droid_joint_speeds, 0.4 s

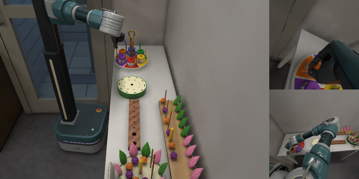R joints 90 28 -119 129 48 -36 37, 311 77 117, -1 -2 -100, 13 99 -2, 0, tips 15 38 124, 17 53 125, 7 44 66, -9 40 59, -21 40 54. Torso joints 751. Base. Camera 560 -1229 841, -7 76 -64, 99 10 2

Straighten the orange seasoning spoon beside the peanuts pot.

[0.06, -0.03, -0.03, -0.06, 0.17, 0.06, -0.06, 1.00, 0.000, 0.000, 0.000, 0.000, 0.000, 0.000, 0.000, 0.003, -0.006, -0.002, 0.004, -0.004, -0.001, 0.002, -0.004, 0.000, 0.000, 0.000, 0.000]
